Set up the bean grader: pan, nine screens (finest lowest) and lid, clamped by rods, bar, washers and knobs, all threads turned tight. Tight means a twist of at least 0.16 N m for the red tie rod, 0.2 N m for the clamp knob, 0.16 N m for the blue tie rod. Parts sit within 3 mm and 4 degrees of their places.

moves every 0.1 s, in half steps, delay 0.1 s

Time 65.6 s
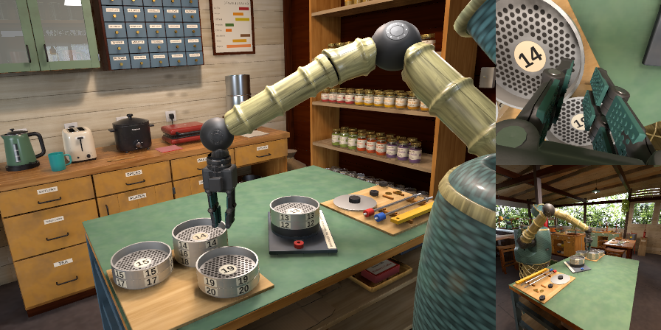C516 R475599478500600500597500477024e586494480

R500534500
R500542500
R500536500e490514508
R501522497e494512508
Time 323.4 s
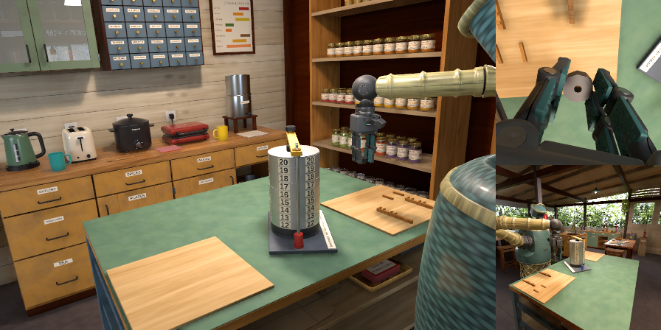C516 R591581552500600501402500479031e699524500

R439452422498470501500e468472498
R439452422500470500500e465470497
R437452422500470500500e463470498
R439450422498472501500e459470497
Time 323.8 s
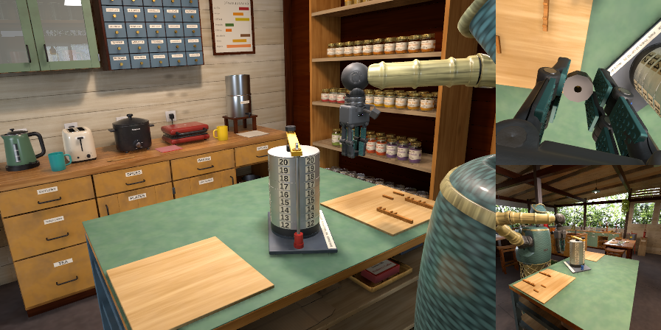C516 R578570535500600501410500457031e693517499

R438450420498472501500e457470498
R439452422498470501500
R440454424498470501500
R440454424498470501500
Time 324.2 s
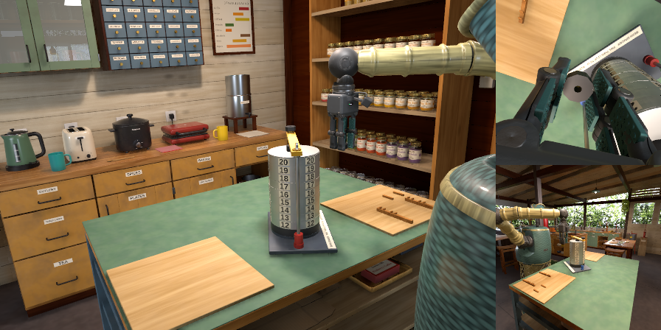C516 R564559518500600500421500438031e683510498

R439450422500470500500e447470495
R439452422500472500500e445472494
R440452424498472501500e442472492
R440452424498470501500e441472489
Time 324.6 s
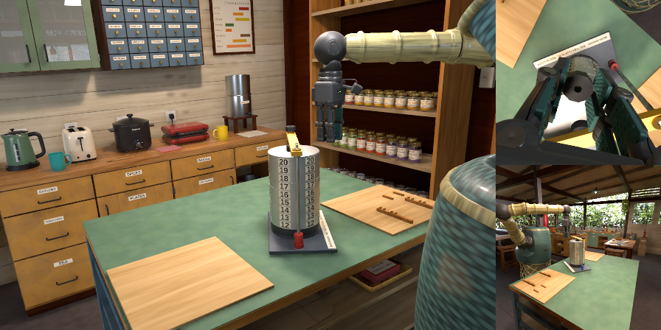C516 R551549501500600500437500422031e672503496

R442452423500470500500e439472487
R443458427500472500500
R451470439498476501500
R465488453498482501500
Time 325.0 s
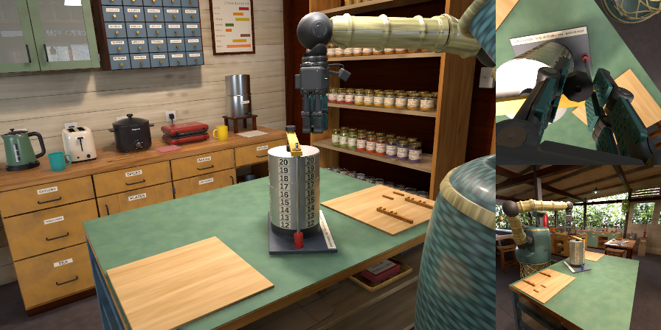C516 R538539485500600500455500410031e658496493

R480512473500490500500
R492530488
R497524497
R500508500499500503500
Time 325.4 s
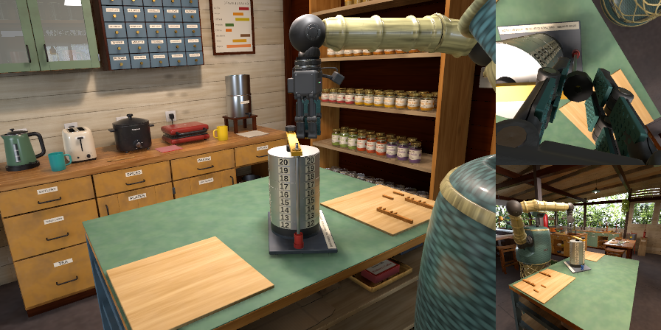C516 R534542480501600500461501408031e652495493

hold
hold
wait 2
R496500501
R492500503
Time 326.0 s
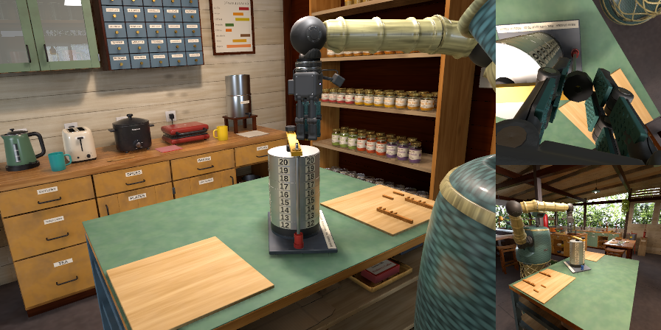C516 R534542480499600500461500408031e653496493

R489502504
R489502504
R491500503
R491500503
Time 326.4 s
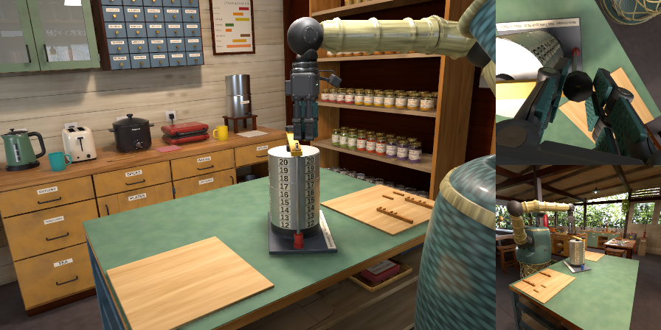C516 R532543481500600500462500408031e651496494

R490500501
R490502501
R491502503
R491500503
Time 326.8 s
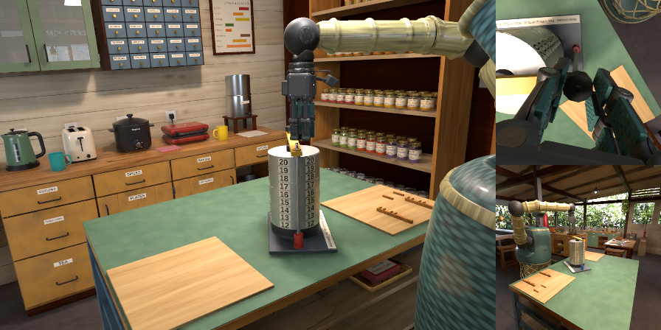C516 R530543481500600500461500408031e649496494

R489500504
R489502504
R491504503e489506506
R494504502
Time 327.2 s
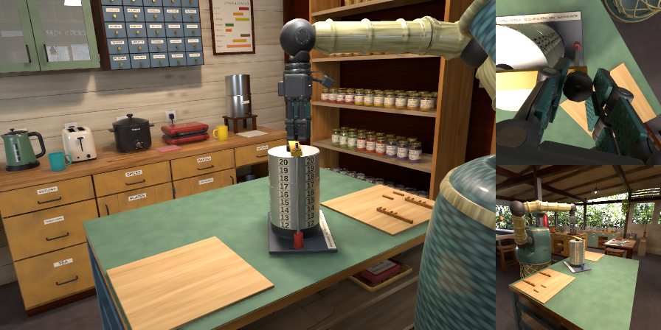C516 R528543482500600500461500408031e647496494

R496506501
R497508499
R499510498
R500510500
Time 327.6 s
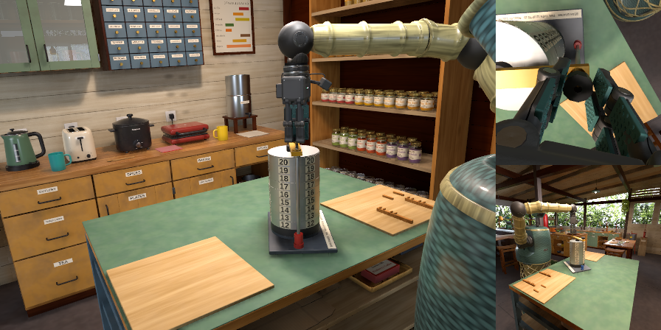C516 R527545483499600500461500408031e646497495

R500510500
R500510500
R500510500
R500510500
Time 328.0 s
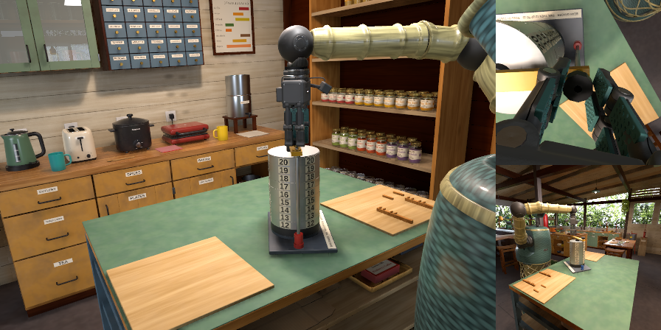C516 R527547483500600500462500408031e646498495

R500500500
hold
hold
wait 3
R499500498500542500500
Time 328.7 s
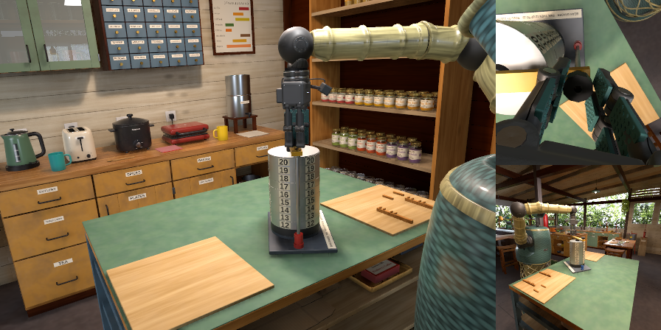C516 R527548483500600500461500408031e646498495

R499500498499586498500
R499500498499604498500e503452459
R500500500500604500500
R500500500500602500500
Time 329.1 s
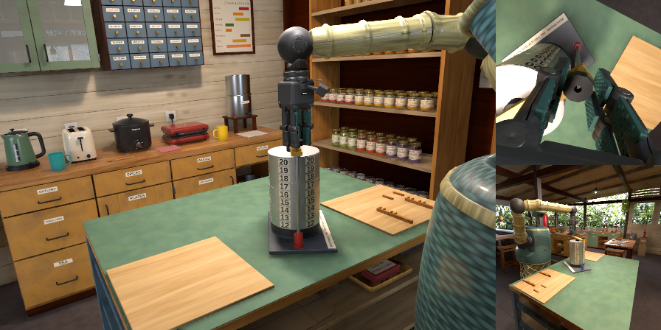C516 R527548483500600500415500447031e647490489

R500500500499604498500e497452448
R500500500499604498500
R500500500500602500500
R500500500500604500500
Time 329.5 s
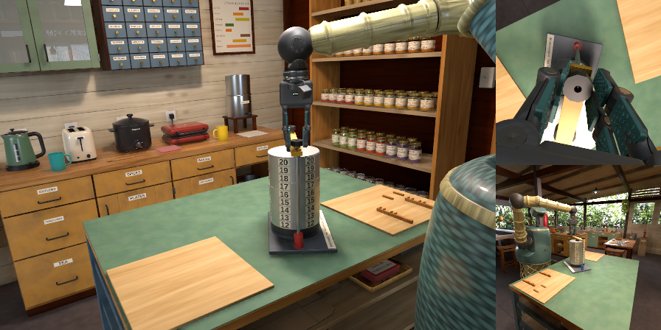C516 R527548483499600500402499522031e646480478

R500500500499604498500e486454435
R502500499499602498500
R502500499499602498500
R502500499499604498500e475456426
